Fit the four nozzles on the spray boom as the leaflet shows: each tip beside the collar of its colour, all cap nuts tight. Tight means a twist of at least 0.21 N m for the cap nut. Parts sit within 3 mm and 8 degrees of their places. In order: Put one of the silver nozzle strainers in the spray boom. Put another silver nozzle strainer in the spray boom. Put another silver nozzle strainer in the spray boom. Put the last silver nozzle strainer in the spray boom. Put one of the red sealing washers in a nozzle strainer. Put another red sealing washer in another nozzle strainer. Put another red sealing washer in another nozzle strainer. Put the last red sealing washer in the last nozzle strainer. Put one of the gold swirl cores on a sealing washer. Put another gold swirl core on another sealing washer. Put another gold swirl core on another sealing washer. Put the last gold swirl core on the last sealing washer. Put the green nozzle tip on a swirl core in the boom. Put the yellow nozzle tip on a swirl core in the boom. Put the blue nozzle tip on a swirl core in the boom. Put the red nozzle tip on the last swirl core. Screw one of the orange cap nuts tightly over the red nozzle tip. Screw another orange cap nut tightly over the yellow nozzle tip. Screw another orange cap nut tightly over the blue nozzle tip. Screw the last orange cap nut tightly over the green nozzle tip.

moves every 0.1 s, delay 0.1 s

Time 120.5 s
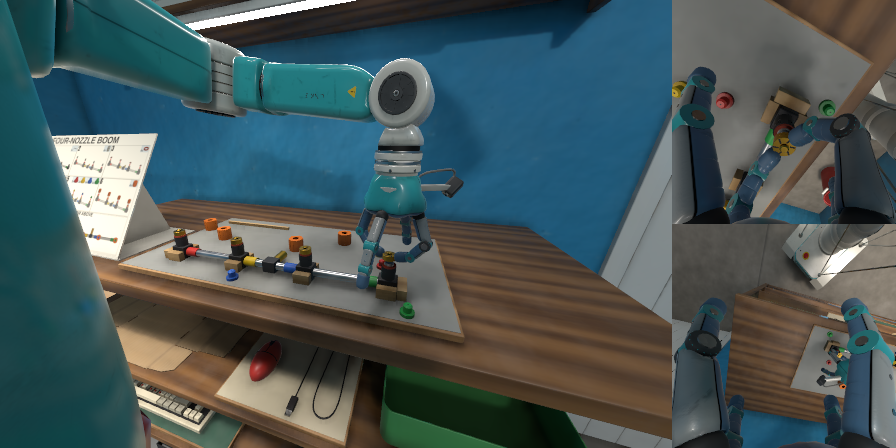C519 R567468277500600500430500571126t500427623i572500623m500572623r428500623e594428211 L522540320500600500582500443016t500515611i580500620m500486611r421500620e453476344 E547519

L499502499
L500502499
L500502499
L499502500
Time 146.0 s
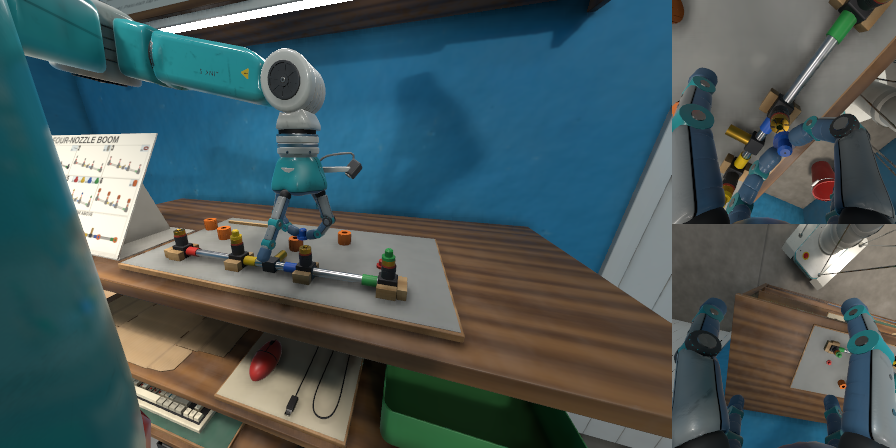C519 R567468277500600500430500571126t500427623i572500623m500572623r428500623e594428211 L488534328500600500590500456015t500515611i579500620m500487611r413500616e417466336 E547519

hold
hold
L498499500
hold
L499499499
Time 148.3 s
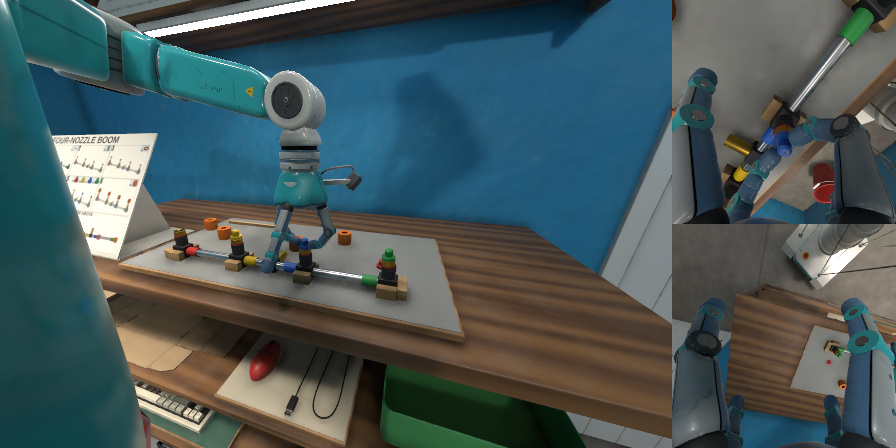C519 R567468277500600500430500571126t500427623i572500623m500572623r428500623e594428211 L488539330500600500590500456015t500515611i579500620m500487611r413500616e417468337 E547519

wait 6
Lt500497498m500504498
Lt500499499m500501499
Lt500501500m500499500
Lt500503500m500497500
Lt500504500m500496500
Lt500505500i501500499m500494500r499500500
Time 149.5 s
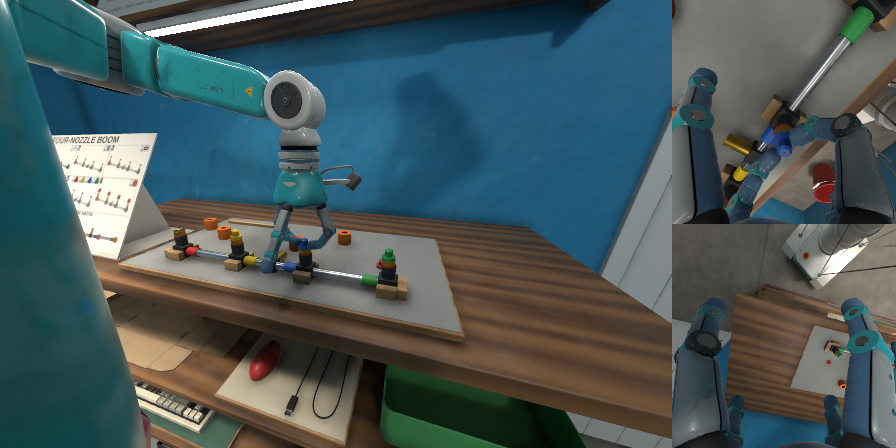C519 R567468277500600500430500571126t500427623i572500623m500572623r428500623e594428211 L488540330500600500590500456017t500517611i579500620m500486611r413500616e417468337 E547519

Lt500504500i509500495m500494500r495500496
Li513500492
Li512500492r496500497
Li509500494
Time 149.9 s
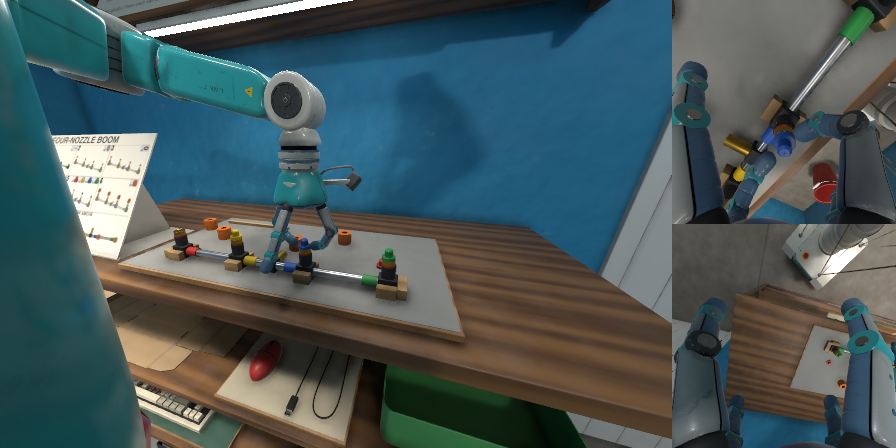C519 R567468277500600500430500571126t500427623i572500623m500572623r428500623e594428211 L488540330500600500590500456028t500521611i588500615m500480611r412500615e417468337 E547519

L500496500i506500495r497500497
L500490500r497500497
L502483500500498500500i502500498r497500497
L511479501500491500500r496500497
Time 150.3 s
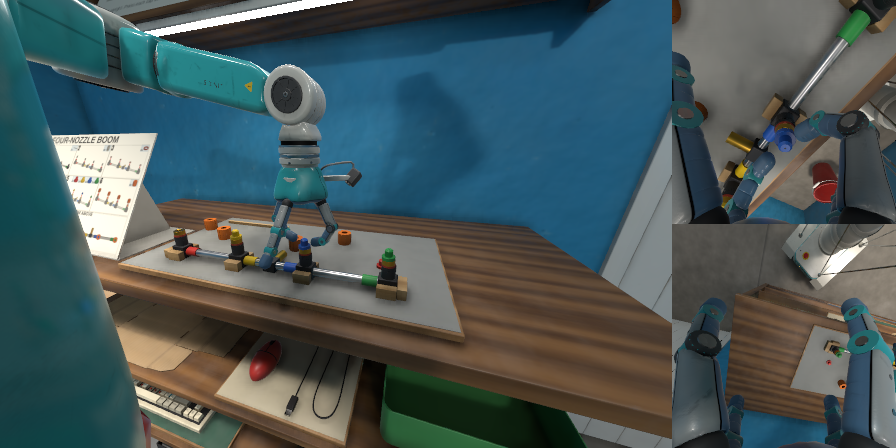C519 R567468277500600500430500571126t500427623i572500623m500572623r428500623e594428211 L488537330500600500590500456029t500521611i595500610m500479611r411500614e417467336 E547519

L523481504500482500500
L536488508500473500500
L544496510500467500500r497500497
L547503510501466500500r497500497
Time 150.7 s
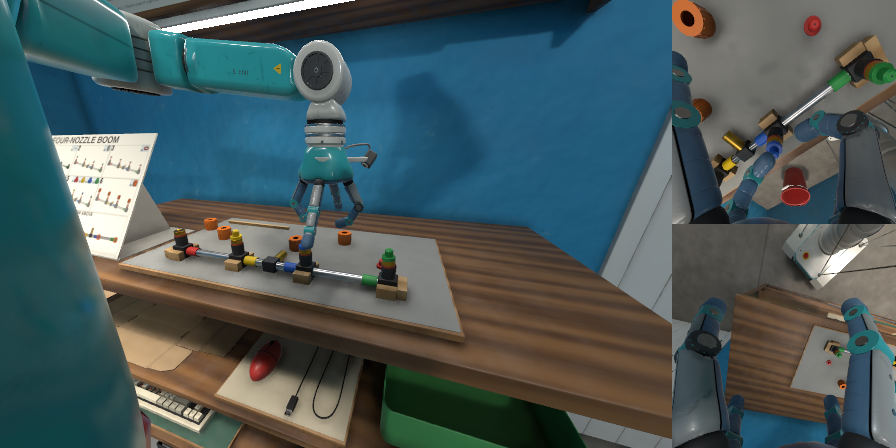C519 R567468277500600500430500571126t500427623i572500623m500572623r428500623e594428211 L500531333500600499599500486029t500521611i596500609m500479611r407500612e425468340 E547519

L546508509501465500500r497500497
L542516508501465500500r498500498
L535523507501466500500r496500496e536516501
L522525505501472499500e521513500
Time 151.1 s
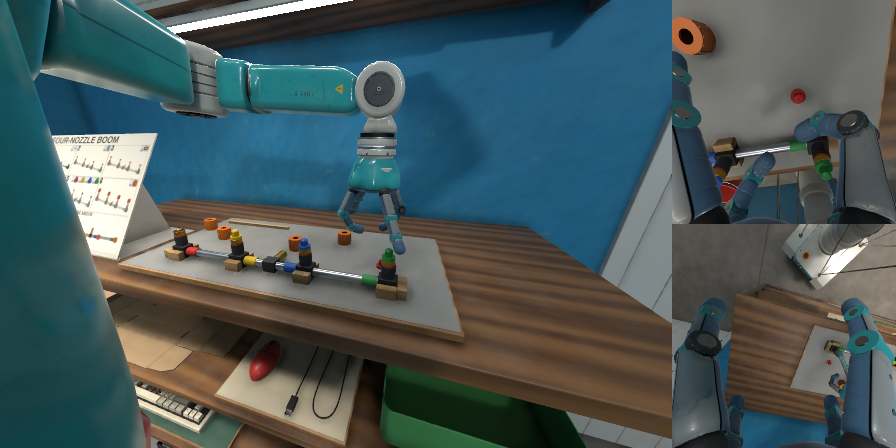C519 R567468277500600500430500571126t500427623i572500623m500572623r428500623e594428211 L519537337499600500593501537029t500521611i596500609m500479611r408500612e444476344 E547519

L510522502501479499500
L502513500500488499500
L500503500
L499499499501500500500
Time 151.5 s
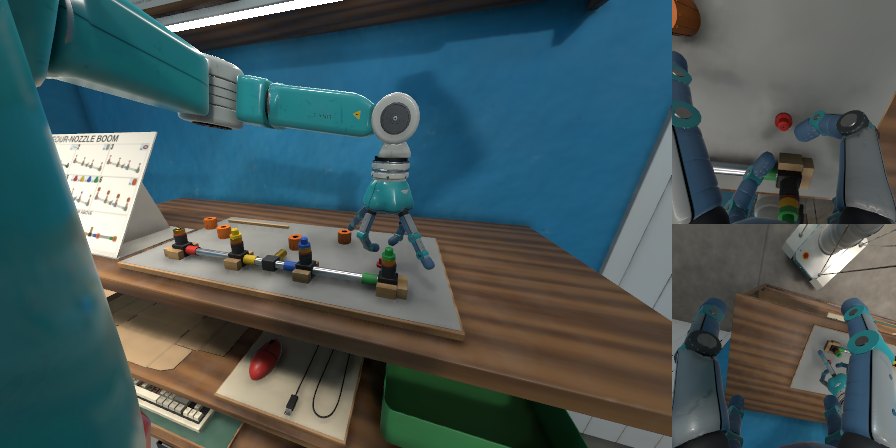C519 R567467277500600500430500571126t500427623i572500623m500572623r428500623e594428211 L523544338500600500580500560029t500521611i596500609m500479611r408500612e451480344 E547519

hold
hold
hold
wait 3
L500506500
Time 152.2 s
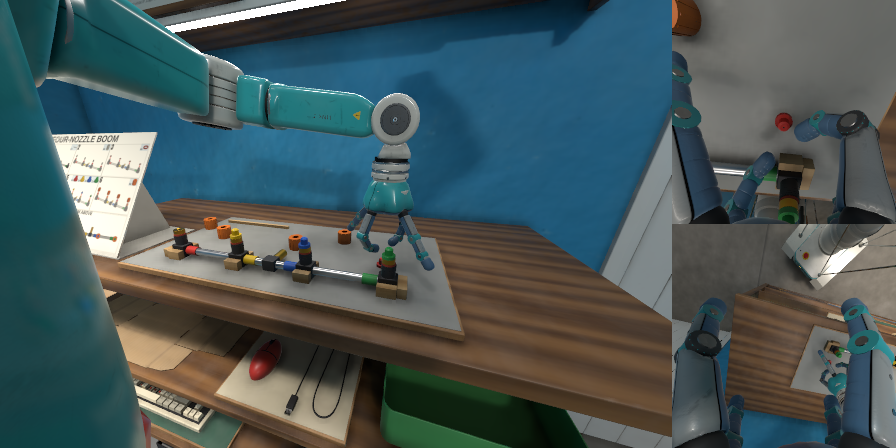C519 R567467277500600500430500571126t500427623i572500623m500572623r428500623e594428211 L523544338500600500580500560029t500521611i596500609m500479611r408500612e451480344 E547519

L499514500
L499517500
L499516500
L499512499
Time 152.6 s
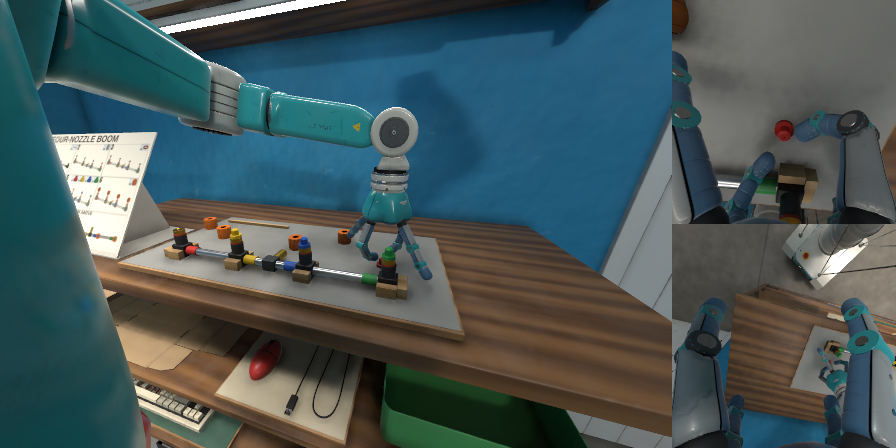C519 R567467277500600500430500571126t500427623i572500623m500572623r428500623e594428211 L523549338500600500580500560029t500521611i596500609m500479611r408500612e451483343 E547519

L499508499
L500503500
hold
L500499499r496500496
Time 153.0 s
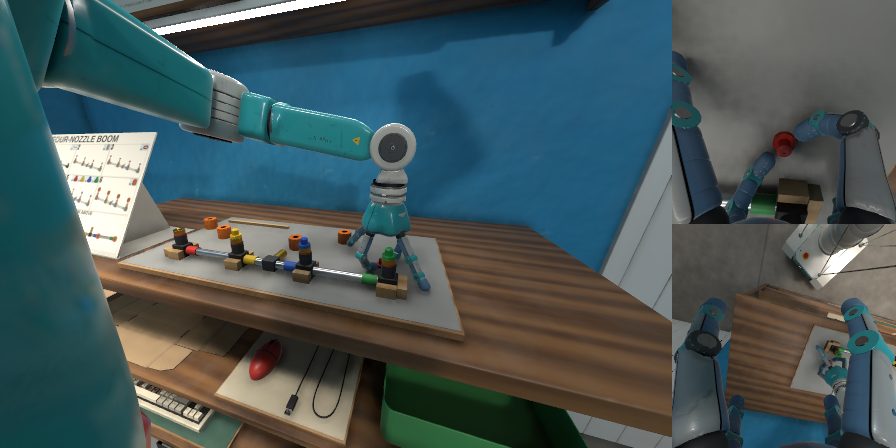C519 R567467277500600500430500571126t500427623i572500623m500572623r428500623e594428211 L523553338500600500580500560029t500521611i596500609m500479611r408500612e452485343 E547519

Lr495500496
Lr495500495
Lr495500495
Lt500495500m500505500r497500497
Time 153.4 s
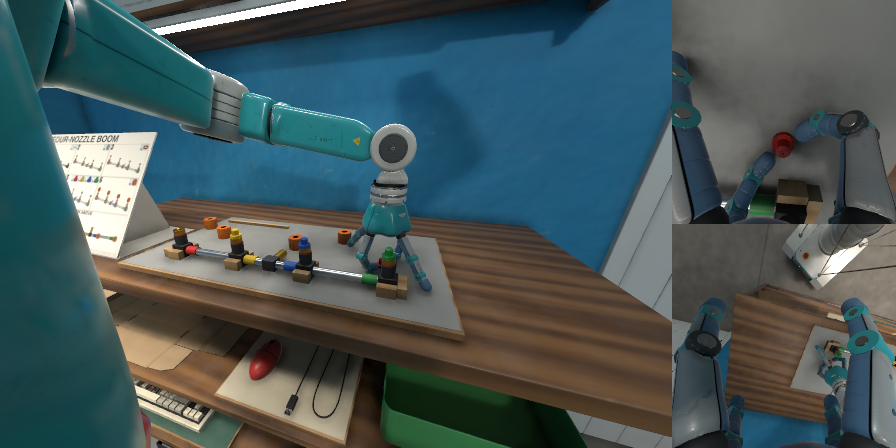C519 R567467277500600500430500571126t500427623i572500623m500572623r428500623e594428211 L523553338500600500580500560029t500521611i596500609m500479611r406500610e452485343 E547519

L499499500r498500498
Lm500505500
Lt500496500m500505500
L499499499t500496500m500505500
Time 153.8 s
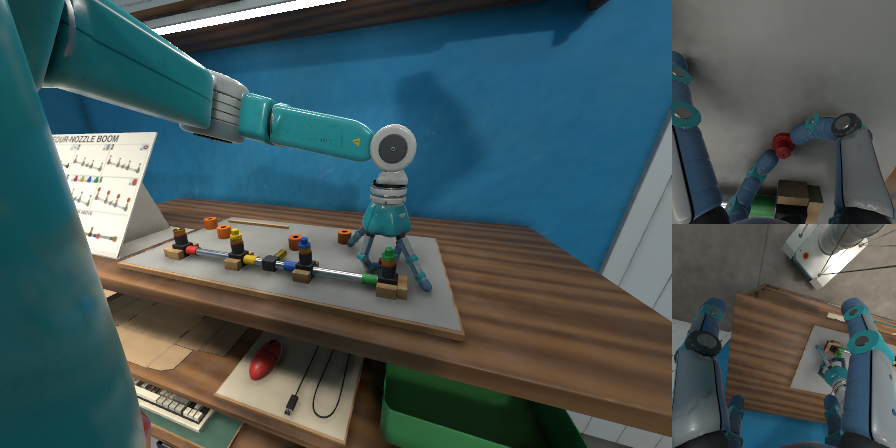C519 R567467277500600500430500571126t500427623i572500623m500572623r428500623e594428211 L523554338500600500580500560020t500517611i596500609m500484611r406500610e452485343 E547519

Lt500496500m500505500
Lt500500499m500502498r498500498
Lt500498497i497500503m500505496r501500500
Li495500504r503500502
Lt500496498m500506497r504500503
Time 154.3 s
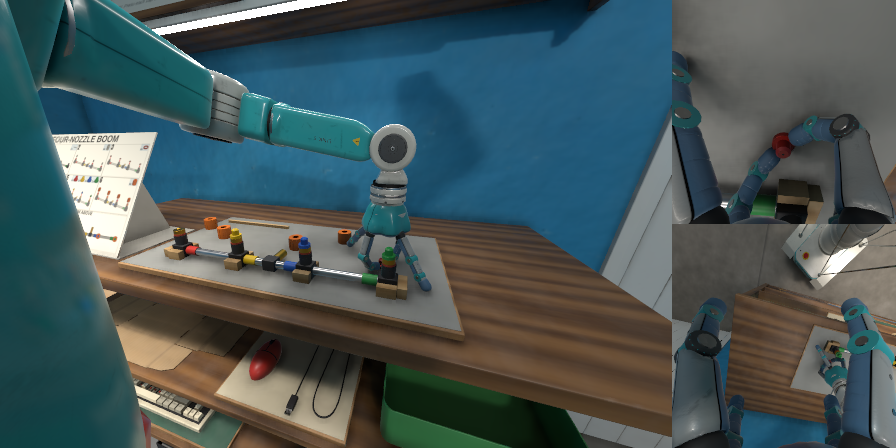C519 R567467277500600500430500571126t500427623i572500623m500572623r428500623e594428211 L523553338500600500580500560016t500515611i596500609m500486611r407500611e452485343 E547519

L500496500t500497499i495500504r504500503
L499489500i495500504r504500503
L499480500i494500504
L500471499
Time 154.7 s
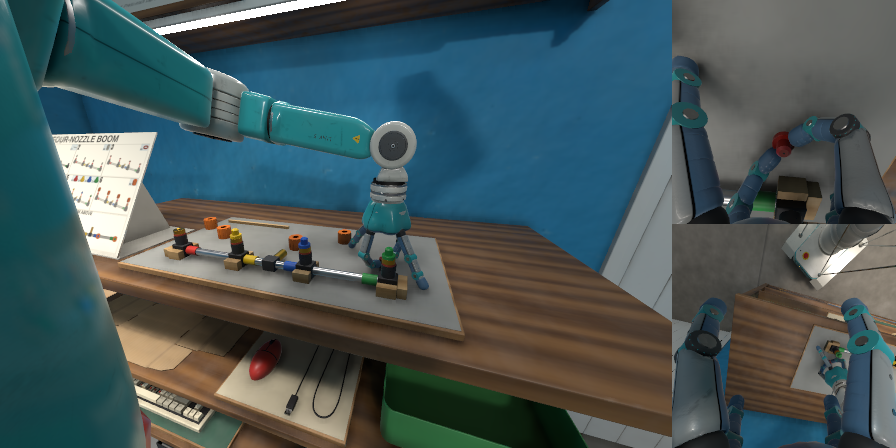C519 R567467277500600500430500571126t500427623i572500623m500572623r428500623e594428211 L523552338500600500580500560015t500515611i590500614m500487611r413500616e452485343 E547519

L494463500i495500503
L485455502i494500503r498500499
L471458503
L458468504499500500500
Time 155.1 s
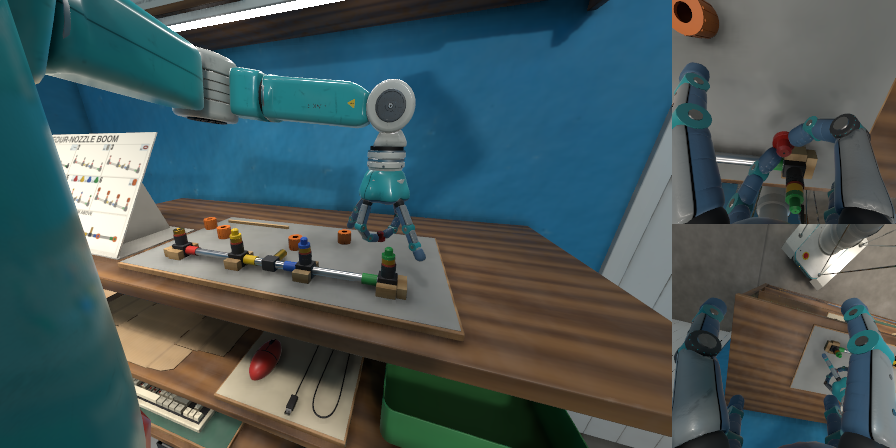C519 R567467277500600500430500571126t500427623i572500623m500572623r428500623e593428211 L520537339500600501580500560015t500515611i584500618m500487611r415500618e448477344 E547519

L449478504
L445486505
L445491506
L445494506
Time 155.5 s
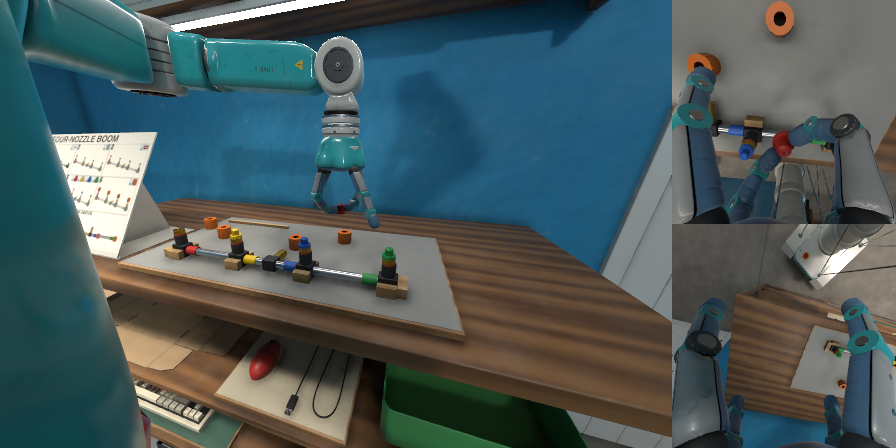C519 R567467277500600500430500571126t500427623i572500623m500572623r428500623e594428211 L500527340500600500580500560015t500515611i580500619m500487611r413500616e427468340 E547519

L444496505
L443497505
L443498506
L444499506
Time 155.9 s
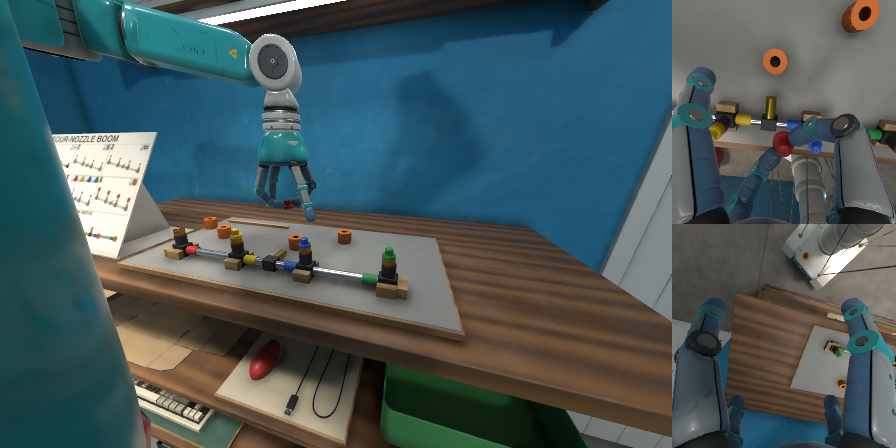C519 R567467277500600500430500571126t500427623i572500623m500572623r428500623e594428211 L476526343500600500580500560015t500515611i580500619m500487611r413500616e406458328 E547519

L444499506
L444498506
L444499506
L443500506e483481465
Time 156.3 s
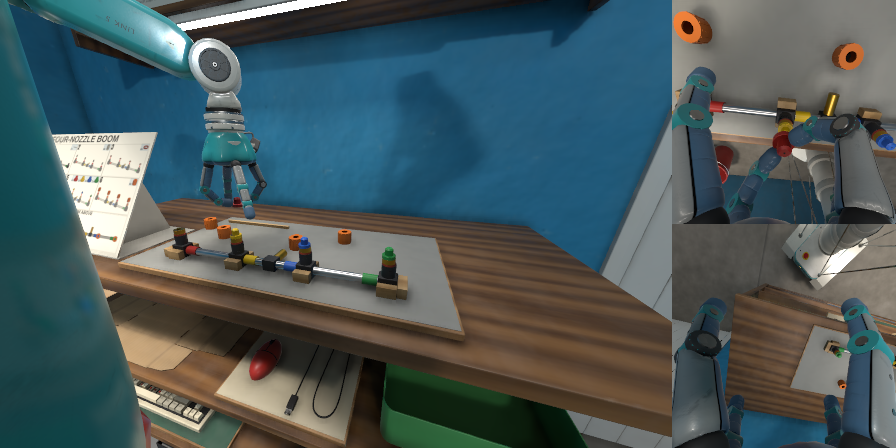C519 R567467277500600500430500571126t500427623i572500623m500572623r428500623e594428211 L452526345500600500580500560015t500515611i580500619m500487611r413500616e394445311 E547519

L446503505
L451508505
L461515503
L475519502
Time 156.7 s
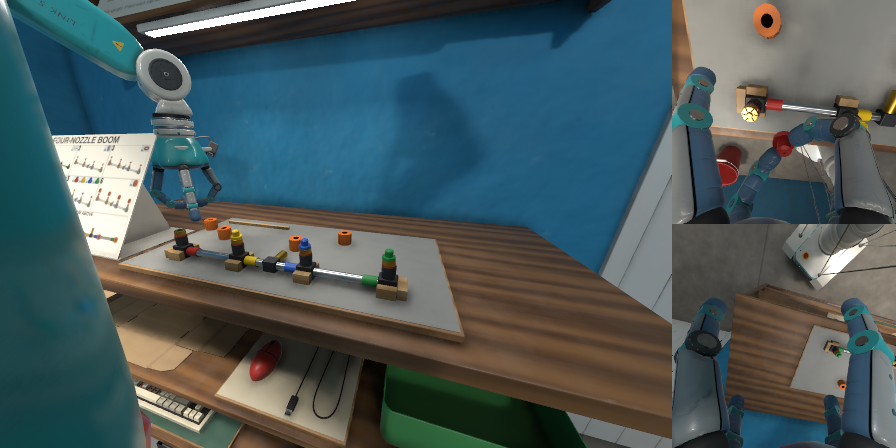C519 R567468277500600500430500571126t500427623i572500623m500572623r428500623e594428211 L430528347500600500580500560015t500515611i580500619m500487611r413500616e389439298 E547519

L487516501
L495508500
hold
hold
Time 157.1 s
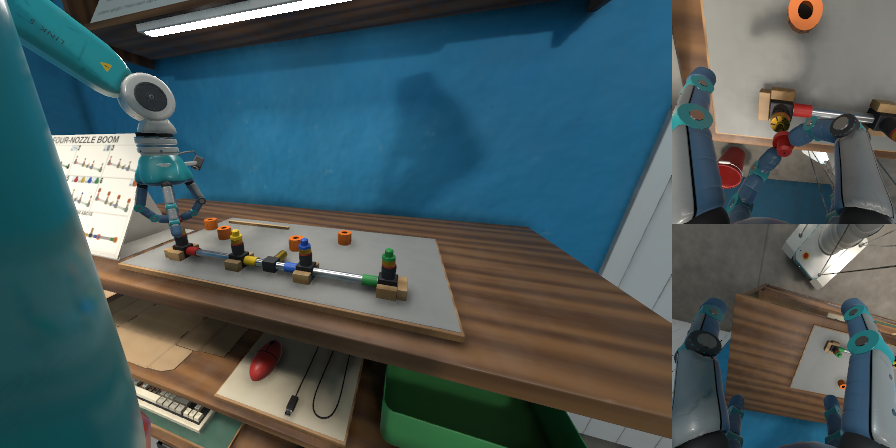C519 R567468277500600500430500571126t500427623i572500623m500572623r428500623e594428211 L422535348500600500580500560015t500515611i580500619m500487611r413500616e389439298 E547519

hold
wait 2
L501499500
hold
hold
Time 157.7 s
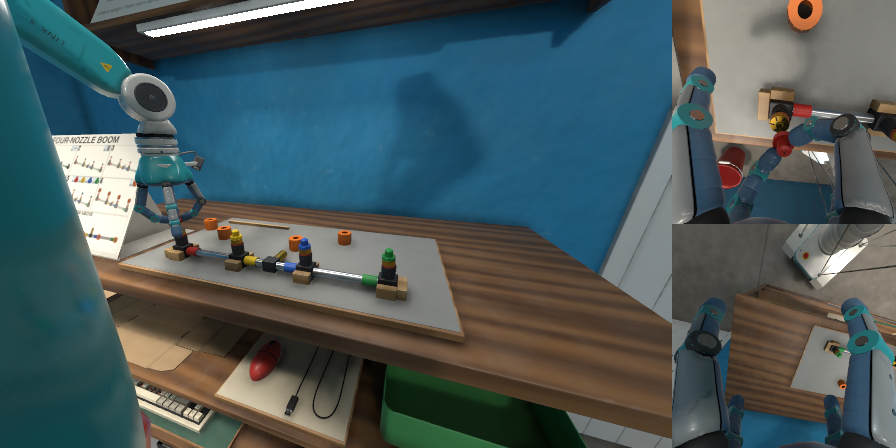C519 R567468277500600500430500571126t500427623i572500623m500572623r428500623e594428211 L423535348500600500580500560015t500515611i580500619m500487611r413500616e389439299 E547519

L499499500
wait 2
L499500501
L498502502
L497504502
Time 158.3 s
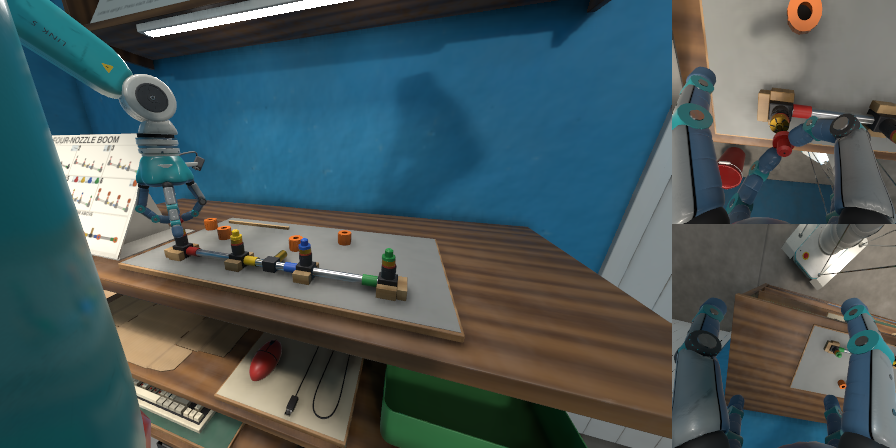C519 R567468277500600500430500571126t500427623i572500623m500572623r428500623e594428211 L423535348500600500580500560015t500515611i580500619m500487611r413500616e389439299 E547519

L497504502
L498503501
L499503500
L500503500
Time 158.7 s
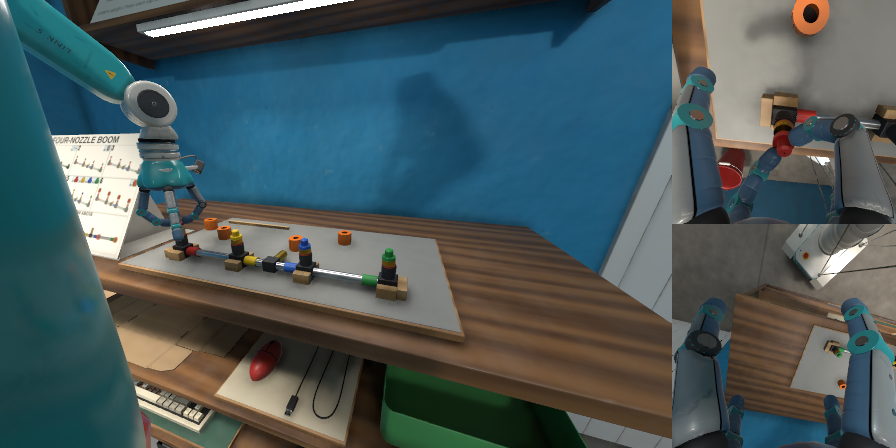C519 R567468277500600500430500571126t500427623i572500623m500572623r428500623e594428211 L422537349500600500580500560015t500515611i580500619m500487611r413500616e389440300 E547519

L500503500
L499502499
L499502499
L500502499
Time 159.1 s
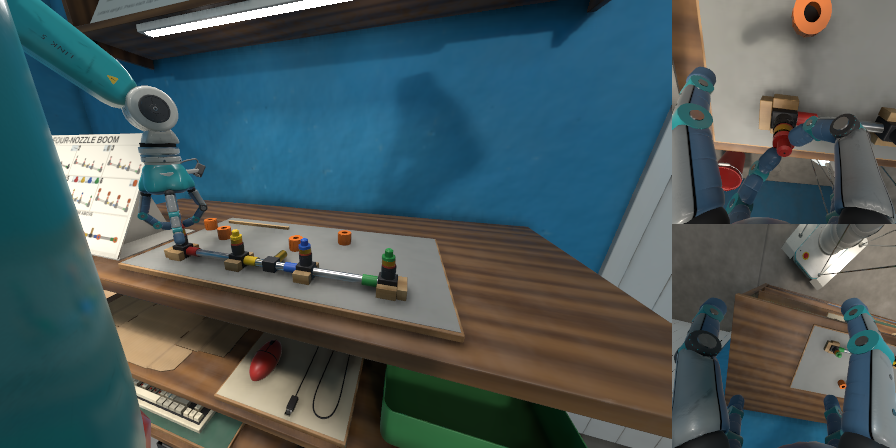C519 R567468277500600500430500571126t500427623i572500623m500572623r428500623e594428211 L422539349500600500580500560015t500515611i580500619m500487611r413500616e389440301 E547519

L500502500
L500501500
L500499500
Lt500496497i499500501m500504498
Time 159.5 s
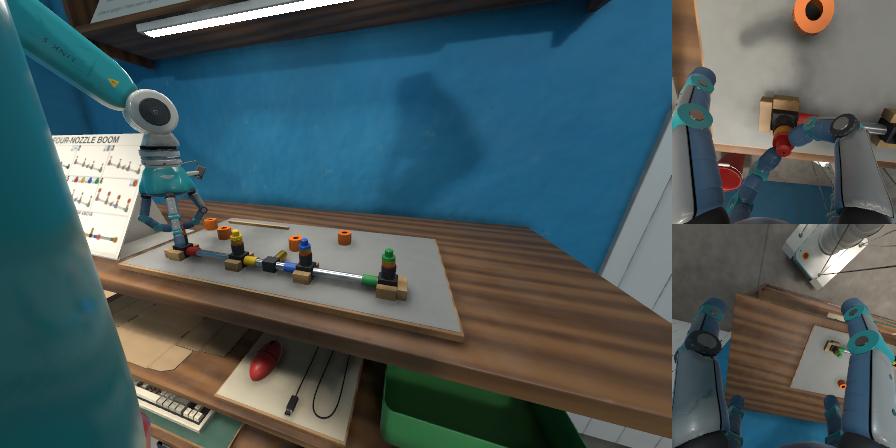C519 R567468277500600500430500571126t500427623i572500623m500572623r428500623e594428211 L422540349500600500580500560015t500515611i580500619m500487611r413500616e390441302 E547519

hold
hold
hold
hold
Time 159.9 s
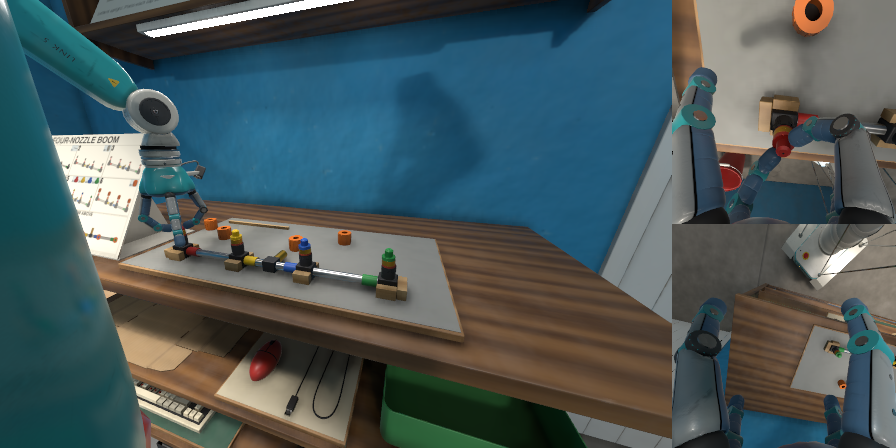C519 R567468277500600500430500571126t500427623i572500623m500572623r428500623e594428211 L422540349500600500580500560015t500515611i579500620m500487611r413500616e390441302 E547519

Lt500497498
Lt500498499m500502499
Lt500501500m500499500
Lt500502500m500498500
Lt500503500m500497500
Lt500505500m500495500
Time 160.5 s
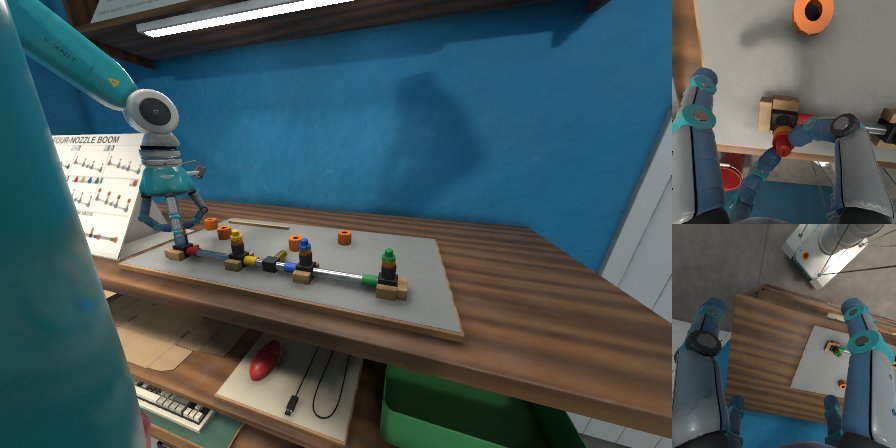C519 R567468277500600500430500571126t500427623i572500623m500572623r428500623e594428211 L422540349500600500580500560016t500515611i579500620m500486611r413500616e390441302 E547519

Li508500496m500494500r496500497
Lt500503500i511500493r494500496
Li511500493
Lm500498500r496500496
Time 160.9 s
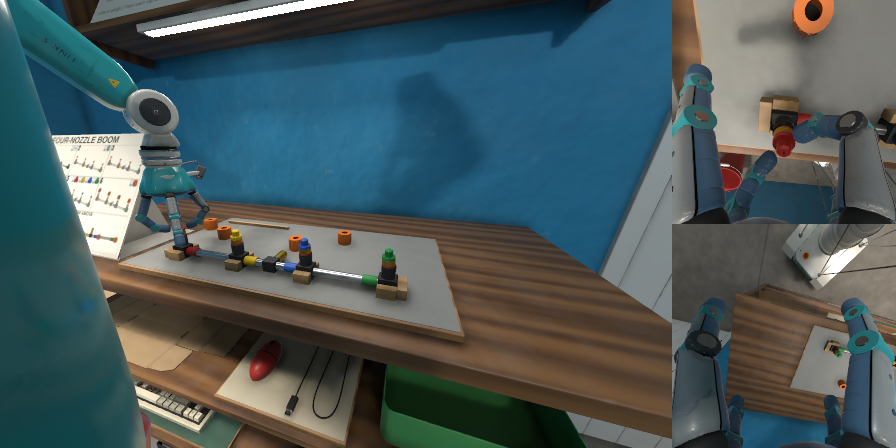C519 R567468277500600500430500571126t500427623i572500623m500572623r428500623e594428211 L422540349500600500580500560026t500520611i586500617m500481611r411500615e390441302 E547519

Li505500496r494500495
L499490499
L499476499r494500495
L500475499i503500497r497500497
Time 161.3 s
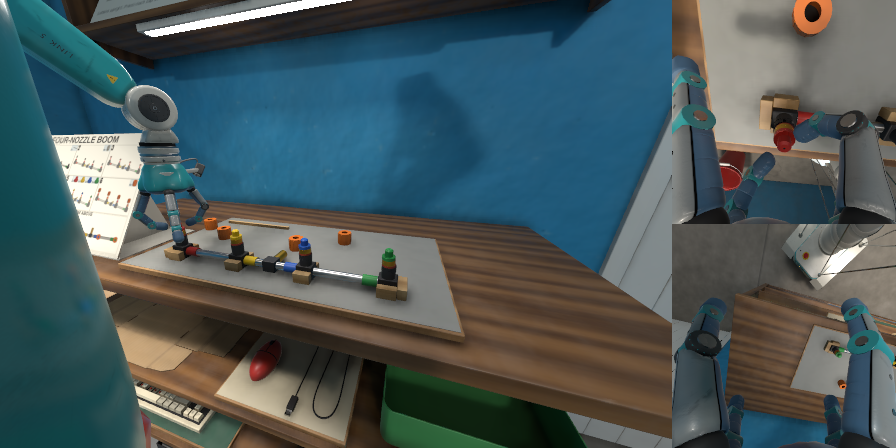C519 R567468277500600500430500571126t500427623i572500623m500572623r428500623e594428211 L422537349500600500580500560028t500521611i591500613m500479611r406500610e389440301 E547519

L500487499
Li503500497
L500499501i504500497
Li506500495
